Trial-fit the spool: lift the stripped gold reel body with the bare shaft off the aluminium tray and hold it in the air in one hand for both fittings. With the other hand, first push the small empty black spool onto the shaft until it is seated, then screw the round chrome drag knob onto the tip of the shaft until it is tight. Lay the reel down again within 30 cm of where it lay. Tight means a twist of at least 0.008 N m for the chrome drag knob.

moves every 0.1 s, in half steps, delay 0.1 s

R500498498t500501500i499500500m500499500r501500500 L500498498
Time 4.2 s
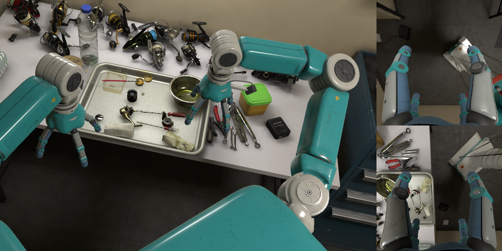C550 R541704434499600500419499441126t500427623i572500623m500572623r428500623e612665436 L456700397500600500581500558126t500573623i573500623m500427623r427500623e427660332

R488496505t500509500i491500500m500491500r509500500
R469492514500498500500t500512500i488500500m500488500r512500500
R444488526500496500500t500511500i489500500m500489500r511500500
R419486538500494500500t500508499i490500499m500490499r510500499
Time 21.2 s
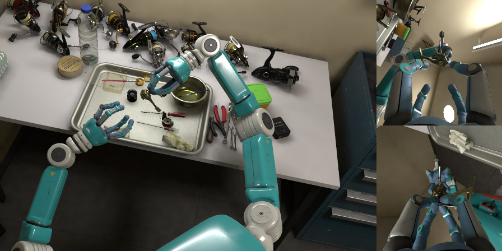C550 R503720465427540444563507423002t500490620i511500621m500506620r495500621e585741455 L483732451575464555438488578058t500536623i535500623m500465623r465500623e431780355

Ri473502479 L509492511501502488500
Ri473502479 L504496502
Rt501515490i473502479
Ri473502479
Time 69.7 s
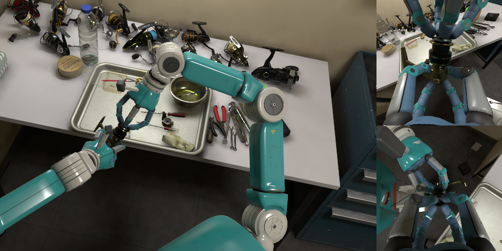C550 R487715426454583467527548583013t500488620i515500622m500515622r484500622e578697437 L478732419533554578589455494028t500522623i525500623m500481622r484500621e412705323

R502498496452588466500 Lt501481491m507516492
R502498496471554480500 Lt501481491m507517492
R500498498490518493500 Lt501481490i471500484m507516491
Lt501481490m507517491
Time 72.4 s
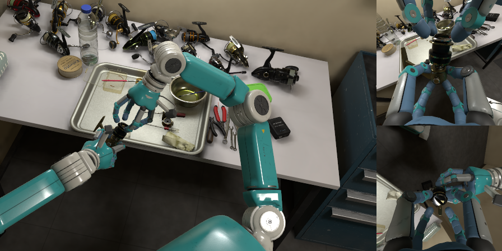C550 R487714427454583468416448486038t500474623i526500623m500526623r474500623e571711445 L478731419533554578589455494028t500523623i525500622m500481621r483500621e412705323

R502498498550410532500 Lt501481490m507516492
R500498498550410534500e490514505 Lt501481490m507516492
R500496498550410534500 Lt501481490m507516492
R502496496552410534500 Lt501481490m507516492
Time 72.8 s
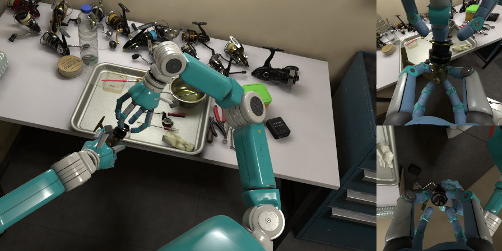C550 R487714427454583468464449422038t500474623i526500623m500526623r474500623e569714446 L478731419533554578589455494028t500523623i525500622m500481621r483500621e412705323

R500498498552410534500 Lt501481490m507516492
R500498500550410534500e492514503 Lt501481490m507516492
R502498498550410534500 Lt501481490m507516492
R502496496550410534500 Lt501481490m507516492
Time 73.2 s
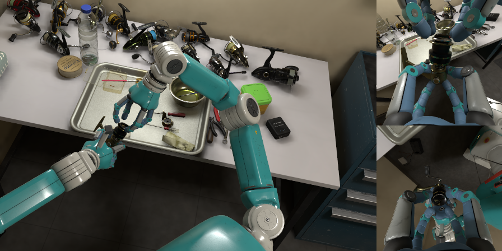C550 R487714427454583468535484408038t500474623i526500623m500526623r474500623e566718447 L478732419533554578589455494028t500523623i525500622m500481621r483500621e412706323

R500496498550410534500 Lt501481490m507516492
R500496498548416532500 Lt501481490m507516492
R502498498529448518500 Lt501481490m507516492
R502498498510482507500 Lt501481490m507516492
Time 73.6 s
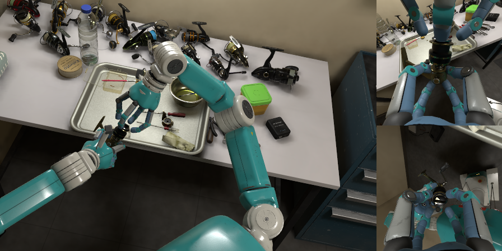C550 R487714427454583468583528451038t500474623i526500623m500526623r474500623e563721448 L478731419533554578589455494028t500523623i525500622m500481621r483500621e412706323

Lt501481490m507516492
Lt501481490m507516492
Lt501481490m507516492
Lt501481490m507516492
Rt500504500i496500500m500496500r504500500 Lt501481490m507516492
R500498498t500511500i489500500m500490500r510500500 Lt501481490m507516492
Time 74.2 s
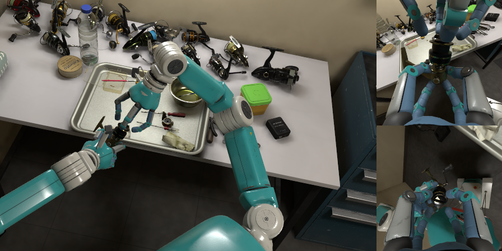C550 R487714427454582468586532459038t500474623i526500623m500526623r474500623e562722448 L478731419533554578589455494028t500523623i525500622m500481621r483500621e412706323

Rt500503499i495500498m500495498r505500498 Lt501481490m507516492
R498500498t500502500i497500500m500498500r502500500 Lt501481490m507516492
R498500498498506498500t500502500i497500500m500498500r502500500 Lt501481490m507516492
R500500498479540484500t500504499i495500499m500495499r505500499e512488499 Lt501481490m507516492
